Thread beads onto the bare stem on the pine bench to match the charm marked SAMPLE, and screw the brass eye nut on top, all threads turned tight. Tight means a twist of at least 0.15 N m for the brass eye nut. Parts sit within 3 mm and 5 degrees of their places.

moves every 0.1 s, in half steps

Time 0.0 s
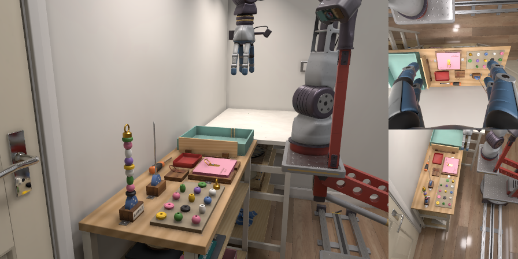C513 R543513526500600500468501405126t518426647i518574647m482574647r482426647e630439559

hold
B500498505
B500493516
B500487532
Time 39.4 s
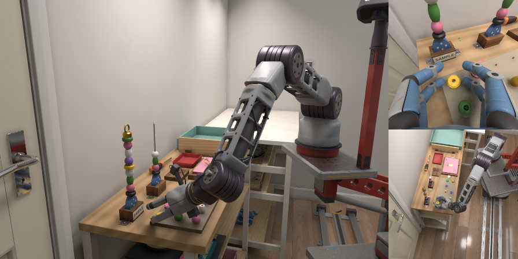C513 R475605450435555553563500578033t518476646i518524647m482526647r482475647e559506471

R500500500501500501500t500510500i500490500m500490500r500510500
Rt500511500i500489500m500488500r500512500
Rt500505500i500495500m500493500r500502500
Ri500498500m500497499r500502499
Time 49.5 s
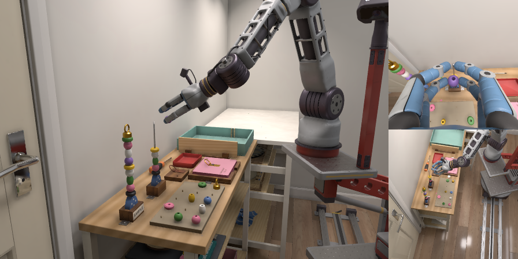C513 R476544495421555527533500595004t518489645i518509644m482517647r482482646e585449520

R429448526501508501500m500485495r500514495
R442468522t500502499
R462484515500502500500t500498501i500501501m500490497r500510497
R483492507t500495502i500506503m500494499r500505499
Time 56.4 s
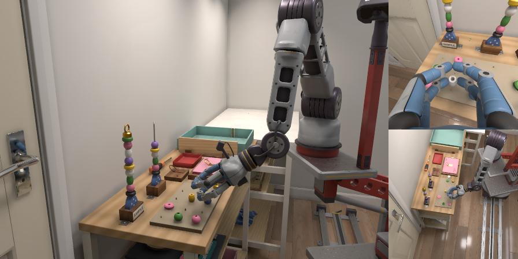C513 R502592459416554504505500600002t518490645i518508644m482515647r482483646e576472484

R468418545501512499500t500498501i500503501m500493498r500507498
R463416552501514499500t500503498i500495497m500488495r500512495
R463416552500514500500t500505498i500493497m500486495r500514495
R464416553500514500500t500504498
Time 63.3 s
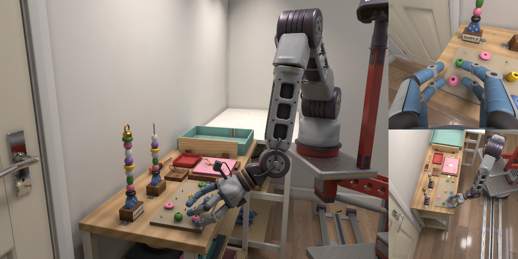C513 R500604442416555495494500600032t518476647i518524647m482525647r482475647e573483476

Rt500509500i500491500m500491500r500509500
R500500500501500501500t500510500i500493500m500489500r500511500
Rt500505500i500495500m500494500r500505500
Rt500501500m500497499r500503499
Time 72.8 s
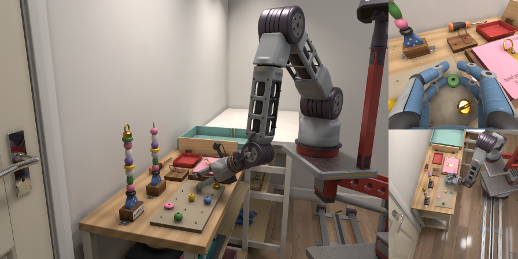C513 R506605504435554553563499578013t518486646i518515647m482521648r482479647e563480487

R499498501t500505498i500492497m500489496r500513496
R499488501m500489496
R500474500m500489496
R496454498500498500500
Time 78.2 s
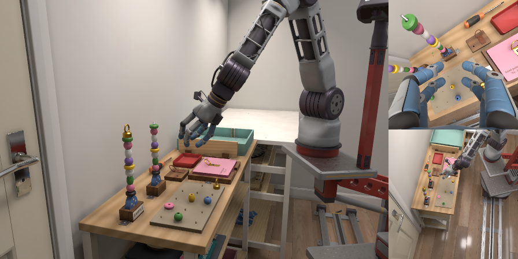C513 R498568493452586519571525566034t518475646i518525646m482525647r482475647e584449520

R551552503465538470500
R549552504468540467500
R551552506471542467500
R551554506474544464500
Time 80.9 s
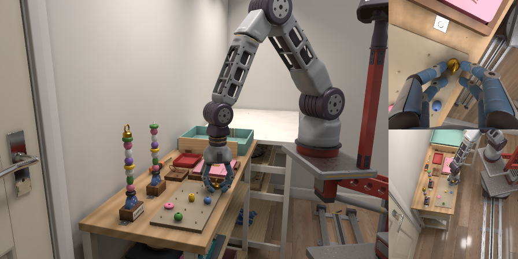C513 R519608494501600501600499509022t518482647i518520647m482517647r482482647e561464516

Rt500502500i500497500m500494500r500505500
Rt500502499i500496498m500498499r500501499
R500500500499500501500t500506498i500491497m500494498r500504498
R500498500t500510496i500486495m500490495r500509496
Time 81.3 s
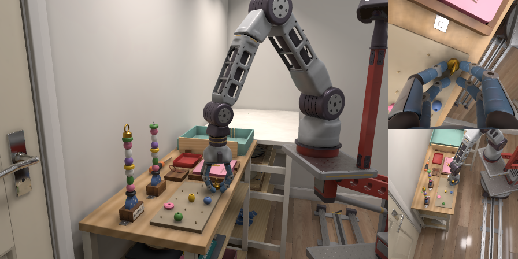C513 R519608494500600500600500509020t518483647i518519647m482512646r482487645e561464516

R500486500t500511495i500485494m500489495r500511495
R500472500t500510496r500508497
R493450501t500510496i500485494
R483434499i500485495
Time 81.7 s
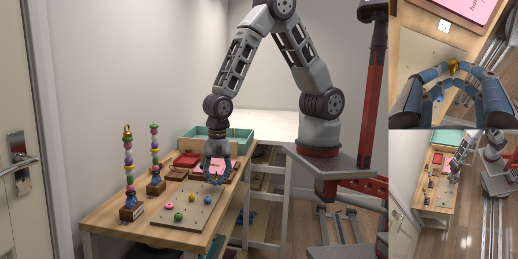C513 R518602494500600500600500509018t518484646i518518646m482506643r482493643e565460518

R469420498
R458414498
R451412499
R449412497500498500500
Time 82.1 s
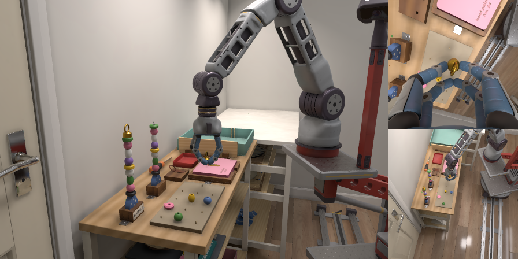C513 R509582494500600500600500509018t518484646i518518647m482506643r482493643e571455523

R449412497
R449412497
R448414498
R445414498500498500500
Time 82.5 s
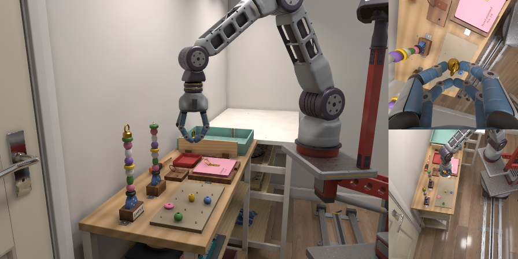C513 R499565493500600500600500510018t518484646i518518647m482506643r482493643e573453526

R442418498
R438424496
R429430496
R421438495
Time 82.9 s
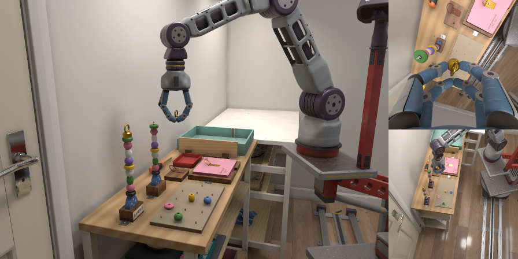C513 R483547492500600500599500511018t518484646i518518647m482506643r482493643e568456526

R418452495
R421466495
R438482499500498500500
R459492499
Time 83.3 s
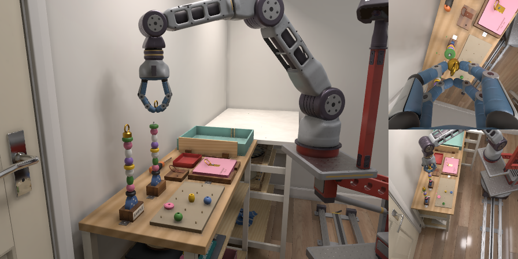C513 R468540492501600500599499511018t518484646i518518647m482506643r482493643e557464524

R482498498
hold
R500500500
hold
R500502500
R500510503
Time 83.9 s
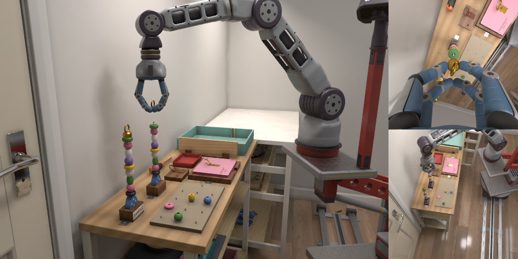C513 R467540491500600500599500511018t518484646i518518647m482506643r482493643e555466523

R500520506
R498530510
R499536511
R500534508
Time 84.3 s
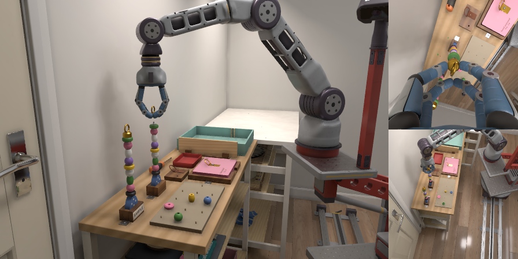C513 R467546493500600500599500512018t518484646i518518647m482506643r482493643e554467524

R500526503
R499520501
R500518500
hold
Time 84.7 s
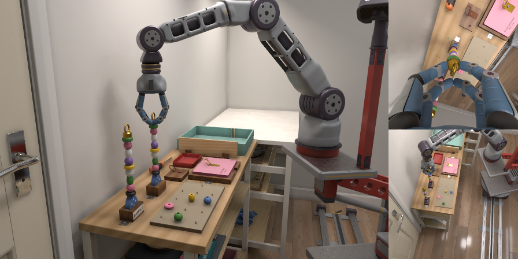C513 R467551493500600500599500511018t518484646i518518647m482506643r482493643e553467524

R500504500
hold
hold
R493502501500550500500
R484502503500600500500
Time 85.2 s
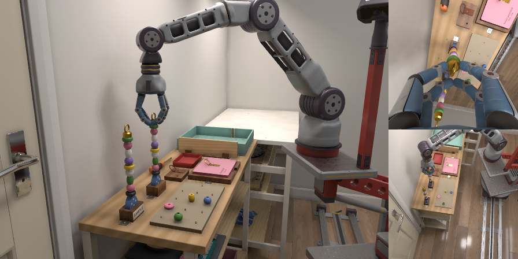C513 R466551494500600500599500487018t518484646i518518647m482506643r482493643e553468524

R483504507500620500500
R485504510499622499500
R488502513499622499500t500509497i500486495m500497499r500503499
R491502516500622500500
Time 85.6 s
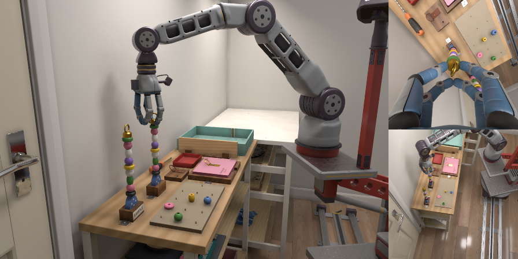C513 R462551496500600500552500415018t518484646i518518647m482506643r482493643e551470524

R493502517500622500500
R498502518500622500500
R503502519500622500500i500487496
R507502517500622500500
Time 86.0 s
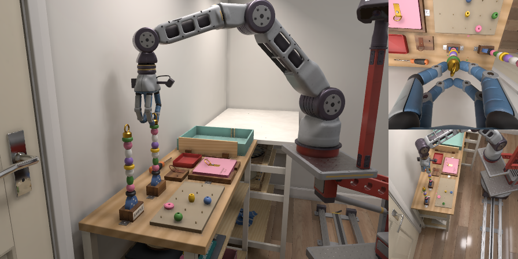C513 R462551500500600500465500406018t518484646i518518647m482506643r482493643e551469526

R510502515499622501500
R513502512500622500500
R516502509500620500500
R518502505500620500500
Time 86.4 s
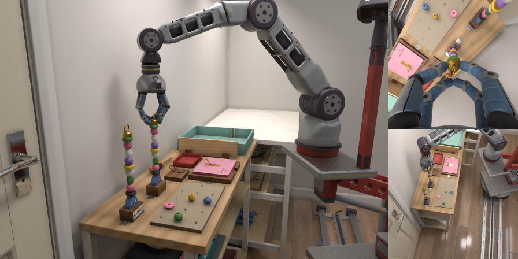C513 R465551502500600500405500469018t518484646i518518647m482506643r482493643e553466528

R520500501500622500500
R519500497499622499500
R517502493500620500500
R513500488500620500500
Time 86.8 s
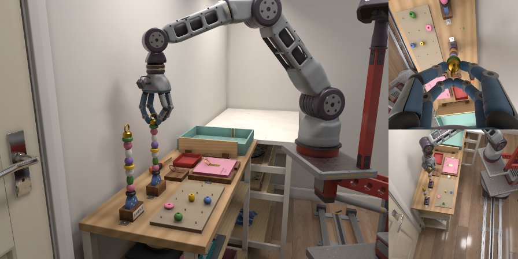C513 R469551501500600500417500555018t518484646i518518647m482506643r482493643e556464528

R512500487500620500500
R508500485499622499500
R505500482499622499500
R501500480500620500500
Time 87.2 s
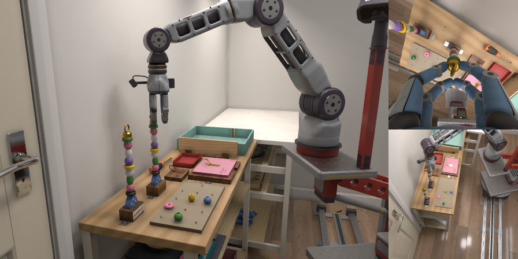C513 R471551498500600500491500600018t518484646i518518647m482506643r482493643e557463527

R497500481500620500500
R493500483500622500500
R490500485499622499500
R488500487499612499500
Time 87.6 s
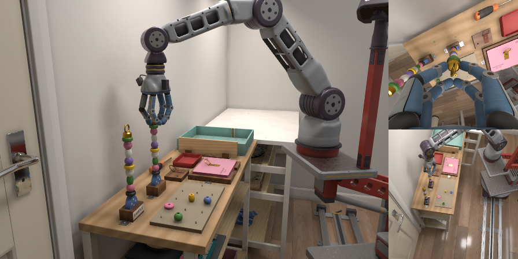C513 R469551494500600500572500569018t518484646i518518647m482506643r482493643e556465525

R492500494500570500500
R496500498500526500500
R499500501
hold
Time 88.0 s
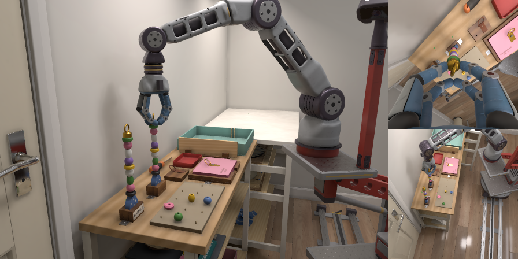C513 R468551494500600500585500553018t518484646i518518647m482506643r482493643e555466524

hold
Rt500506498i499489496m500498499r500502499
Rt500502499i500496499m500499500r500501500
Rt500499500i500501500m500501500r500499500
hold
Ri500501500m500501500r500499500
Rt500499500i500501500m500501500r500499500
Rt500497500i500503500m500503500r500497500
Rt500493499i500506499m500511501r500489501
Rt500493500m500514502r500486502
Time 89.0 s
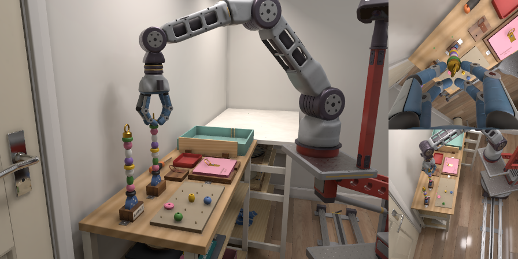C513 R468551494500600500585500553025t518481647i518522647m482509643r482490644e555466524

Rt500496500i500503499m500512502r500488502
Rm500508502r500492502
Ri500499500
R501500499500494500500m500503501
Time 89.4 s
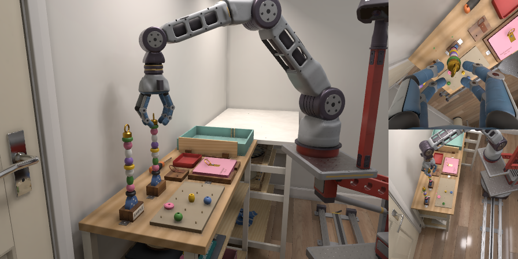C513 R468551494500600500585500553035t518475646i518526646m482523646r482477646e555466524

R507500505500454500500
R511500509501410501500r500499500
R512500513501390501500
R509500513500386500500
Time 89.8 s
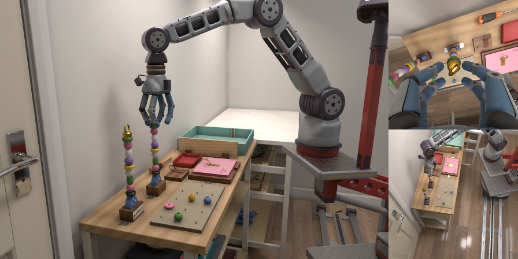C513 R470551496500600500545500589034t518475646i518525646m482525646r482475646e557464525

R505500517500384500500
R500500518500384500500
R498500518500386500500
R495500515500386500500
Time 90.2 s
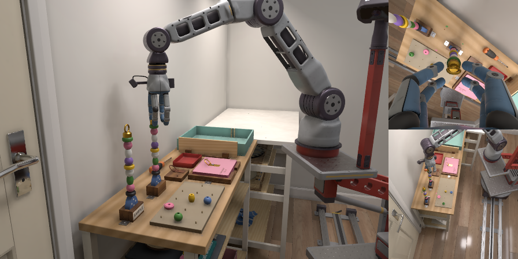C513 R471552499500600500462500593034t518475646i518525646m482525646r482475646e557463527

R492500515500384500500
R488500513500384500500
R485500510500386500500
R484500506500386500500
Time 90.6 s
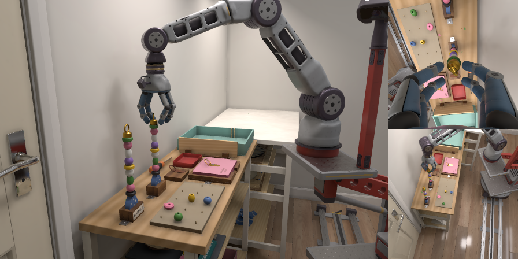C513 R469551502500600500409500542034t518475646i518525646m482525646r482475646e556464528

R481500503501386501500
R482500498501384501500
R483500493500384500500
R485502492500386500500
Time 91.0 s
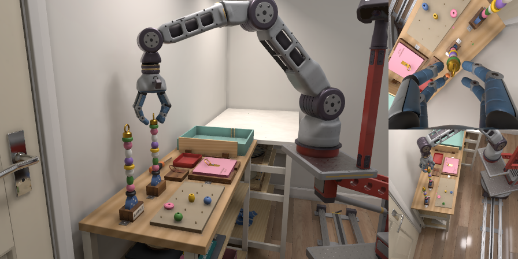C513 R465551502500600500414500449034t518475646i518525646m482525646r482475646e553467527

R486500491500386500500
R490500485500386500500
R493500483500384500500
R495500483500384500500
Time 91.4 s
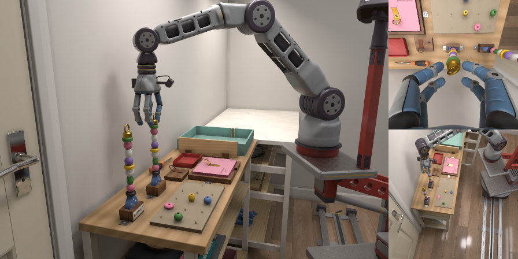C513 R462551499500600500482500402034t518475646i518525646m482525646r482475646e550469526

R498500483500386500500
R504500483500386500500
R508500485499386501500
R511500485499386501500
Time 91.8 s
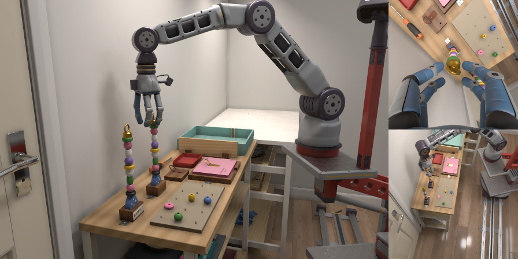C513 R463551496501600500553500415034t518475646i518525646m482525646r482475646e551470524

R513500488501384501500
R513500491501392501500t500501500m500499500r500501500
R510500496500432500500t500505500i500496500m500495500r500505500
Rt500508500i500492500m500492500r500508500
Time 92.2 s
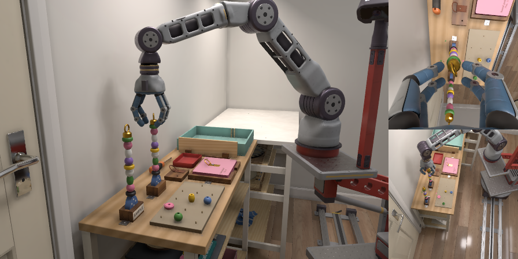C513 R465552494500600500598500481032t518477646i518524646m482524646r482476646e552468524

Rt500510500i500490500m500490500r500511500
Rt500501500i500499500m500498500r500502500
Rt500504498i500494498m500494498r500506498
Rt500507497i500489496m500491496r500509496
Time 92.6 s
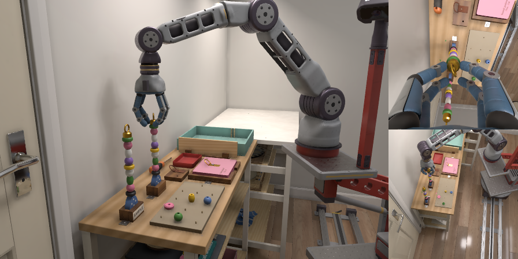C513 R465551494500600500598500482021t518482646i518519646m482516646r482484646e552468524

hold
R497500500500508500500t500508498i500489497m500493498r500507498
R493498501500546500500i500489496
R487500506500590500500
